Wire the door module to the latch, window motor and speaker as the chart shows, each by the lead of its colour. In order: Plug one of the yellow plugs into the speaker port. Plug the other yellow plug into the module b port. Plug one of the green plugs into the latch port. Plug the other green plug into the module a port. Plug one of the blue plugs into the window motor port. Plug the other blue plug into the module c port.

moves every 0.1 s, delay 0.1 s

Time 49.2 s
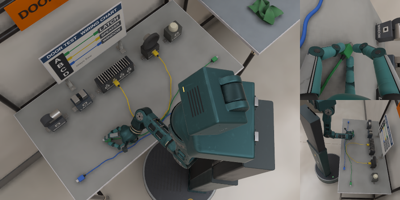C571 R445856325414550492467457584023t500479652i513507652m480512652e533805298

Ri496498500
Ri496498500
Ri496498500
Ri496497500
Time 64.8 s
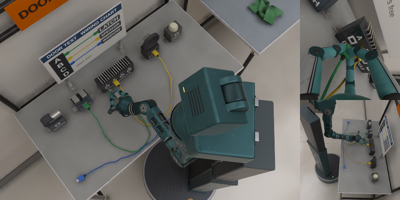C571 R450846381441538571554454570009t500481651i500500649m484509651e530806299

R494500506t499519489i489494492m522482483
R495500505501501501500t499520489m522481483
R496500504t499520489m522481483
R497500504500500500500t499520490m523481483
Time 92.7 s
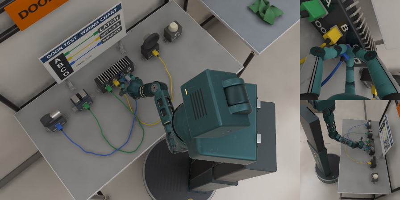C571 R462845403441539570554454571009t500483651i499500649m483510651e524805313

R497502504
R499502501
R501502499
R502501498
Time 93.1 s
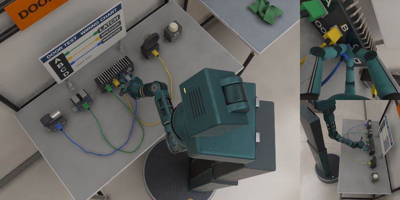C571 R462845403441539570554454571009t500483651i499499649m483510651e525805312

hold
hold
R500501499i475485475m531482478
R500501501t500518490i484491485m524486485
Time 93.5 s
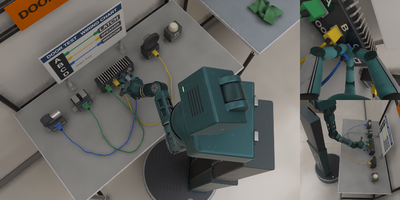C571 R463845403441539571554454571009t500483651i499499649m483510651e525806312

R499501501t500505498i504502498m510494496
Rt500495501i519511503m499501501
Rt500494501i522513504m497501501
Rt500494501i519511505
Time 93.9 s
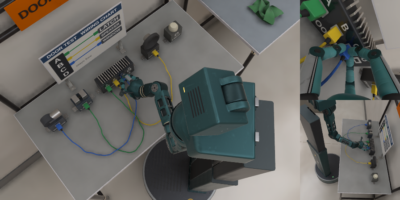C571 R463845403441539570554454571017t500480652i508504649m482511652e525805312

Rt500496501i508505502m498501501
hold
Rt500495501i506504502m497502500
Rt500488501i513507502m493504500
R500500500t500482500i520511501m489507500
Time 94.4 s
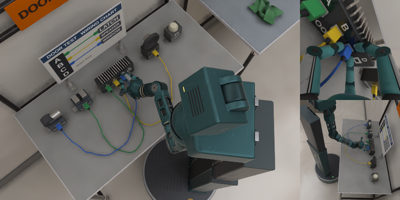C571 R463845403441539570554454571030t500475653i518510651m479512653e525805312

Rt500482499i521512501
Rt500485499i520512501
Rt500488500i518510502
R496498500i517510503
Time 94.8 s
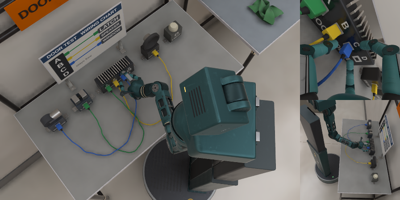C571 R464846403441539570554454571055t500462651i529517650m469518653e525805312

R500492495
R506486489t500493502i503502502
R511481483i496497501
R514478480t500495502i490494500
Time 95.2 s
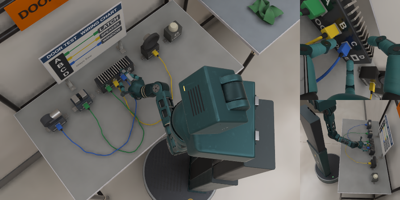C571 R465843401441539571553453571069t500459651i543525653m468518653e526806309

R516474480t500502501
R516470482t500507500i495497499
R515465483t500508499
R514462485
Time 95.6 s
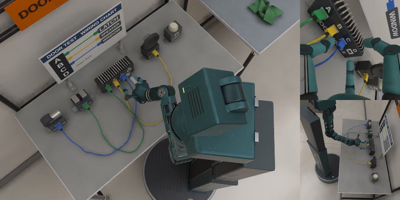C571 R471832393441539570553454571063t500457653i534520653m468519653e528806300

R511466487
R508473490t500501500
R504484495
R502494499
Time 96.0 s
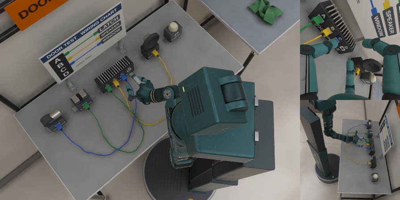C571 R476818387441540570553454571059t500462652i533519652m468519653e528805296

hold
hold
R493509500499500500500t500503500i498499500m503498500
R486518500498500499500t500508500i493496500m508495500
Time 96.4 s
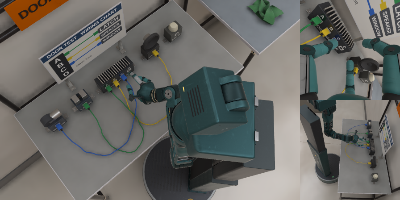C571 R476817387441539570553454571059t500462652i533519652m468519653e528805296

R481524500497500498500t500512500i490494500m511494500
R480526500497500497500t500512500i490494500m511494500
R479528500497500497500t500512500i490494500m511493500
R479528500497499497500t500511500i490494500m505497500
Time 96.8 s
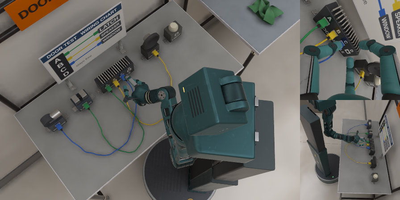C571 R469826387442543569552455572037t500474652i524514653m477513653e529806298

R480527501497499497500t500505500i494496500m506497499
R482525501497500498500t500504500i495497500m504498499
R487523502t500502499i497498498m505497498
R491520503499500499500t500508497i491495495m510494495
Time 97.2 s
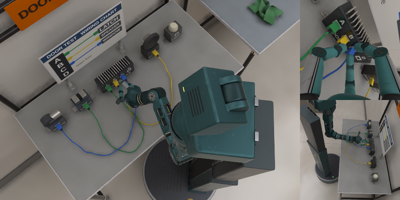C571 R461837388443548567550456574019t500483652i516509653m485509653e528806301

R494517504t500502499i497499499m502499499
R495514505t500505498i494496497m505497497
R495509506t500496502i503502503m496503503
R495505507
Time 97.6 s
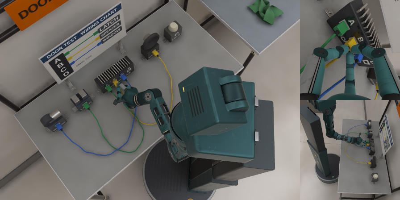C571 R458845389444549566550456575007t500488651i510506650m491505650e527806304

R496502507t500496502
R496501507
R497500507
R497500506
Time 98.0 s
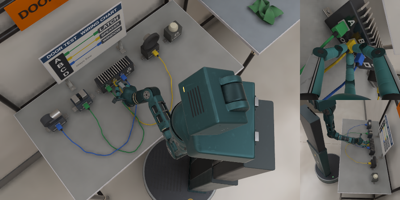C571 R456847392444550566550457575014t500484653i513507652m486508652e526806307

R496500506
Rt500501500
R499499502
R502498499
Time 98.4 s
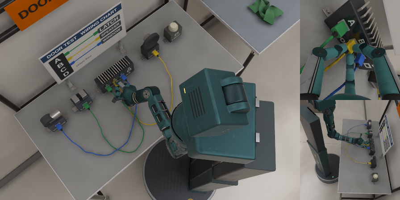C571 R456847392444550566550457575015t500484653i513507652m486508653e525806308

R505495495
R508492492t500502499
R509490490
R507488492
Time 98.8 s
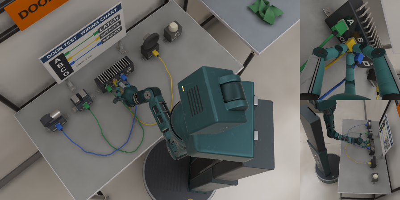C571 R458845391444550566550457575014t500485653i513507652m486508653e526806305

R504492495t500499500
hold
hold
hold
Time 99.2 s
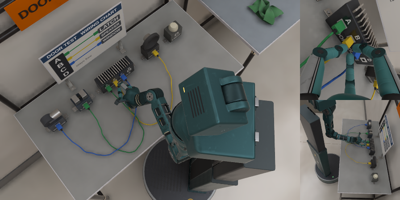C571 R460842388444549566550457575014t500485652i513507652m487508653e528806303

R497501502500501500500t500497500i503502500m498501500
R494502504500502500500t500492500i508505500m493504500
R493503506499503500500t500491500m492505500
R493503506t500494500
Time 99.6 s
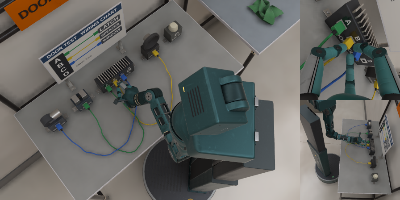C571 R459842389445550567551457574020t500481652i516509652m485509653e527806304

R493503506500502500500
R493503506
R494504506500501500500
R495503507
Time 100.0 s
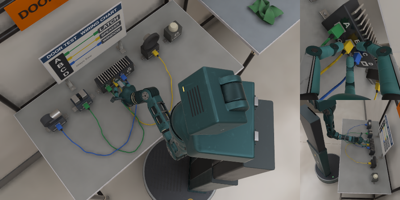C571 R456844392447550568553457573033t500475652i521512652m479512653e526806306

R495504507
R495503507
R496502504
Ri502501501
